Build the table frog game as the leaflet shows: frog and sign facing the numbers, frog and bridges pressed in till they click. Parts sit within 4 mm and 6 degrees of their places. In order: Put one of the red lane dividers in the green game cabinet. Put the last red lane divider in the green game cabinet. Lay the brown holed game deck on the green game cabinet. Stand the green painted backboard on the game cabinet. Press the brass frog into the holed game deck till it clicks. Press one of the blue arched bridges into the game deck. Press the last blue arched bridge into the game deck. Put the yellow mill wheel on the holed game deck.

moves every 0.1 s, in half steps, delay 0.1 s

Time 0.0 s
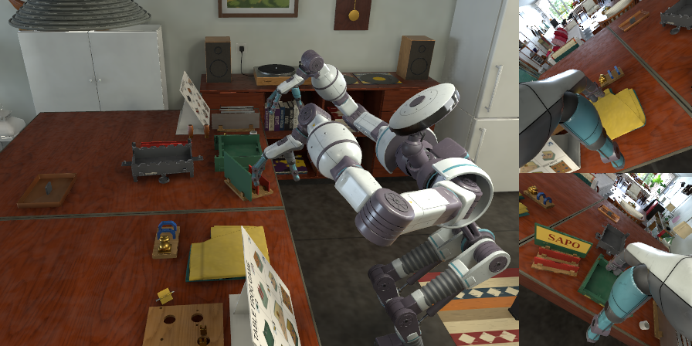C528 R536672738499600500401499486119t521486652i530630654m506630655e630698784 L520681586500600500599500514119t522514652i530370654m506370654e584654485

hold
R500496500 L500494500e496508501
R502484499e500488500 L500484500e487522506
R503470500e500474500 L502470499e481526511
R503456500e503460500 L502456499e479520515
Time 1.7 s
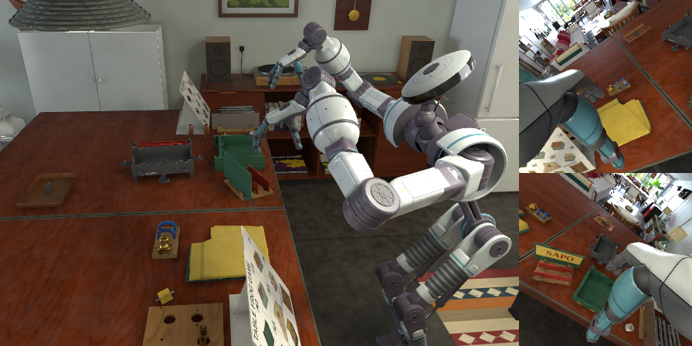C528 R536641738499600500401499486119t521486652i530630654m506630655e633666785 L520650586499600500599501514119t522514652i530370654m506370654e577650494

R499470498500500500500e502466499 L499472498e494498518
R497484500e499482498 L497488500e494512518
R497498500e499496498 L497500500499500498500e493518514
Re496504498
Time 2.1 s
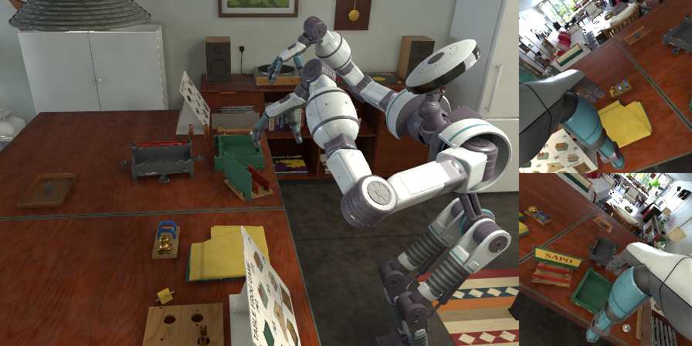C528 R536636738499600500401499486119t521486652i530630654m506630655e634659785 L520645586499600500599501515119t522514652i530370654m506370654e576650497

hold
R501496502500500500500
L503498500
hold
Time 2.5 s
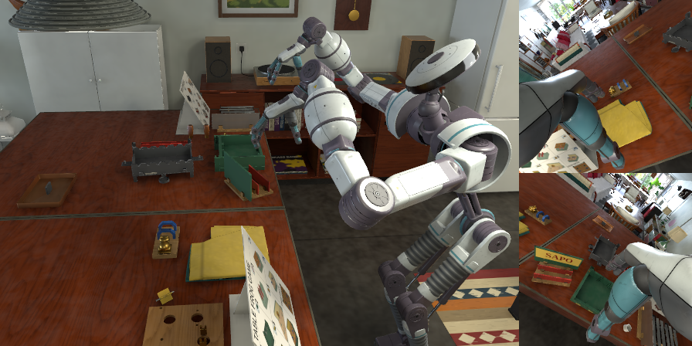C528 R536636738499600500401499486119t521486652i530630654m506630655e633660785 L519645586500600499599500514119t522514652i530370654m506370654e575652498

Ri501500500
Ri502500500m502500500
Ri503500500m503500500
hold
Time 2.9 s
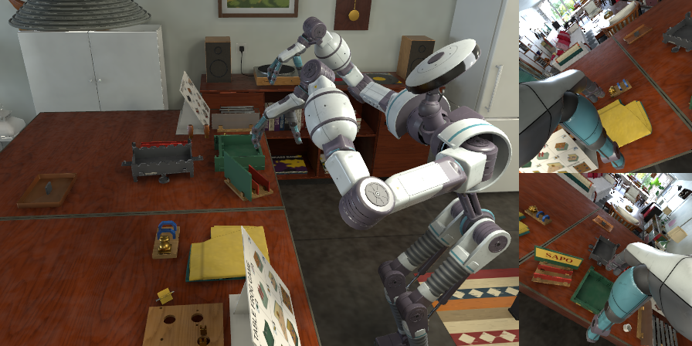C528 R536636738499600500401499486119t521486652i531629654m507630655e633660785 L519645586500600499599500514119t522514652i530370654m506370654e575652498

hold
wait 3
R496510493500498500500t500503501i501494501m500497500
R490520485500496500500t500506501i501490501m500493500
R482534476500494500500t500509501i500489500m500490500
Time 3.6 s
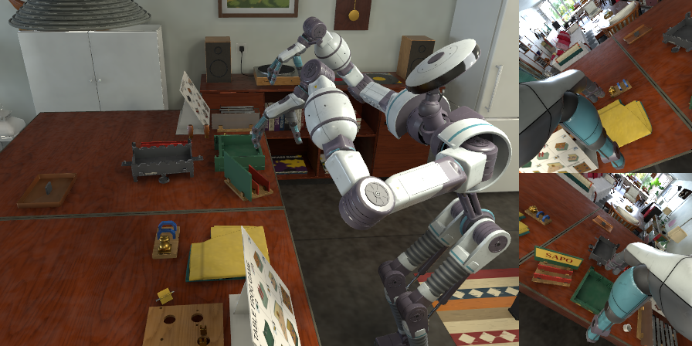C528 R536637738499600500401499485119t521487652i533628654m509630654e633660785 L519645586500600499599500514119t522514652i530370654m506370654e575652498

R478542469500494500500t500510501i500490500m500489500
R475554461500492500500t500511500i500490500m500489500
R471562457500490500500t500511500i500490500m500489500
R464568452500488500500t500510500i500489500m501489500
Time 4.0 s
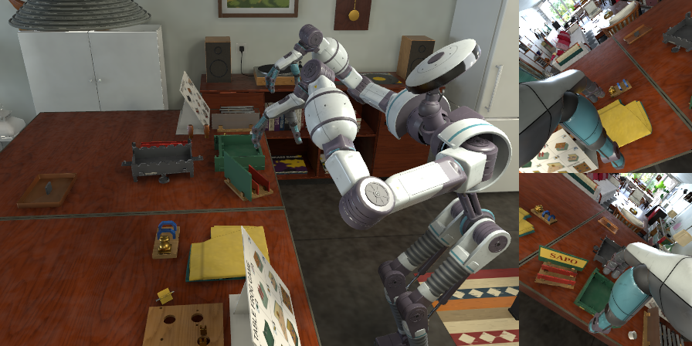C528 R531645732499600501402499481095t522499654i534613655m509616654e633661785 L519645586500600499599500514119t522514652i530370654m506370654e575652498

R463572448500488500500t500510500i500489500m501489500
R463576445498488501500t500511500i500489500m500489500
R462578443498488501500t500510500i500490500m500489500
R463574448498488501500t500509500i500495500m500494500e520394504
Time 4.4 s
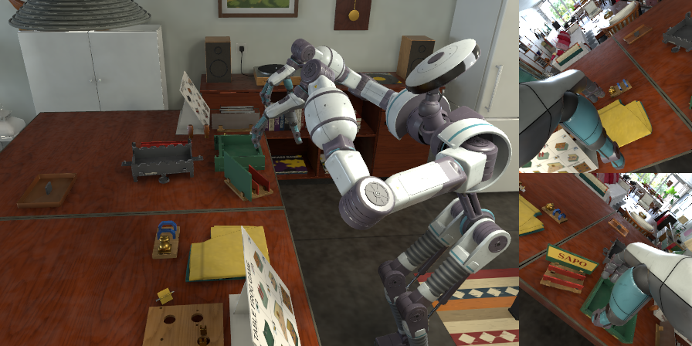C528 R524660721500600501404500473068t522512654i534599655m509602655e634657785 L519645586500600499599500514119t522514652i530370654m506370654e575652498

R465566453498488501500t500508500i500496500m500495500e515364495
R466568451497488503500t500502500m500496500e496358480
R461574449497488503500t500503500e476358466
R461576449497488503500t500503500i500498500e456392461
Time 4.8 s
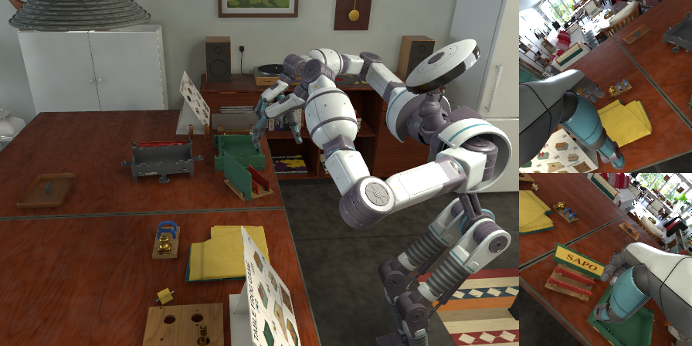C528 R517675711501600501407501465051t522522654i534592655m509594655e636628784 L520645587500600499599500514119t522514652i530370654m506370654e575652498

R463578450497490500500t500510498i500495499m500496499e442440466
R467574455498490501500t500501500i500500499m500499500e438472471
R468570459497490503500i500502500e440480473
R473562462497490503500e444486474
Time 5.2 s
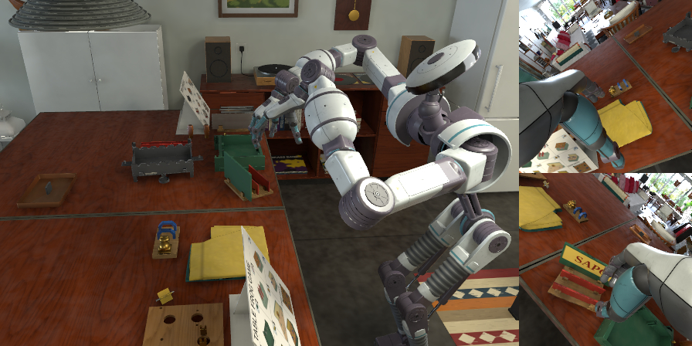C528 R510690701501600501410502457041t522528653i534589654m509591654e624610776 L519645586500600499599500514119t522514652i530370654m506370654e575652498

R477554467m500501500e449494478
R482544476498496501500e462498483
R487536485498496501500
R493522492
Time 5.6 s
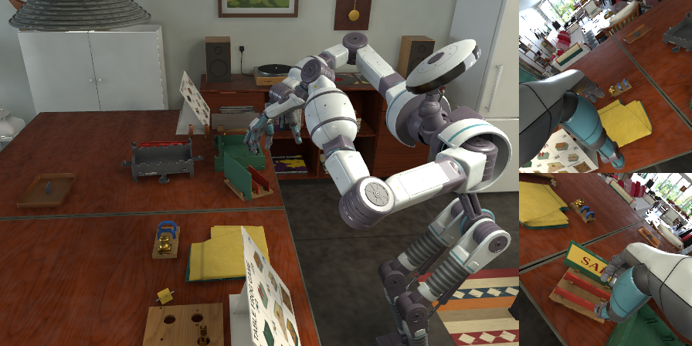C528 R505702694501600500412501453047t521524653i534592654m509592654e614608770 L519645586500600499599500514119t522514652i530370654m506370654e575652498

hold
hold
R502500499
hold
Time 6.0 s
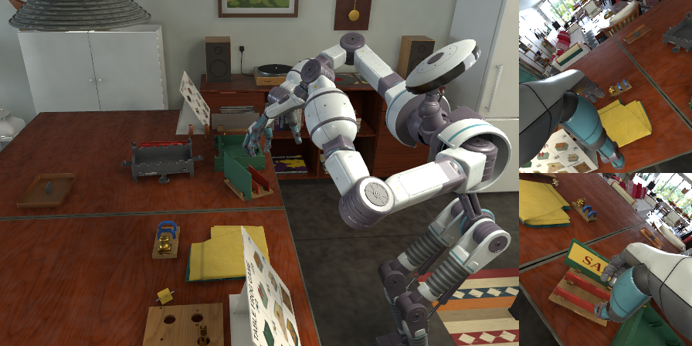C528 R504705693501600500413501452047t521524653i534592654m509592654e612608770 L519645587500600499599501514119t522514652i530370654m506370654e575652498

R499510498t500504500i500497500m500497500
R497522500t500506500i500496500m500495500
R497542500501498502500i500496500
R497560500t500505500i500496500m500495500
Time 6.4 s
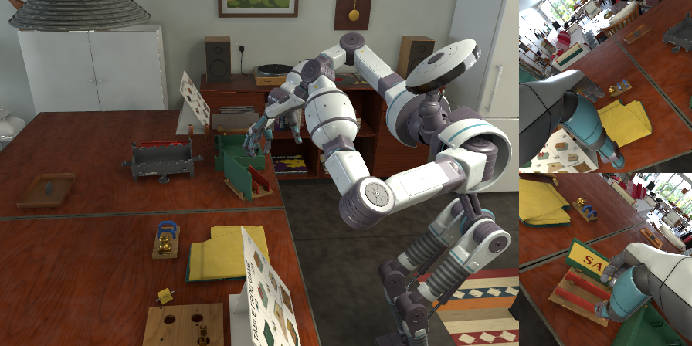C528 R504707693501600500413500452042t522527653i534590654m509589654e611608769 L519645586500600499599501514119t522514652i530370654m506370654e575652498

R499570498t500504500i500496500m500495500
R499572498498500501500t500504500i500496500m500495500
R499570498t500505500i500496500m500495500
R498566501t500505500i500496500m500495500
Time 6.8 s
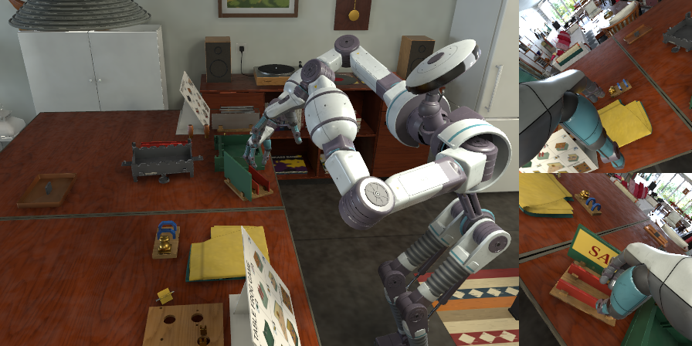C528 R504720692500600500413500451031t522533654i534585654m509583654e605611767 L519645586500600499599501514119t522514652i530370654m506370654e575652498

R498558501t500505500i500496500m500495500
R501546502t500505500i500496500m500495500
R501530502501500502500t500505500i500496500m500495500
Rt499505500i500496500m500495500
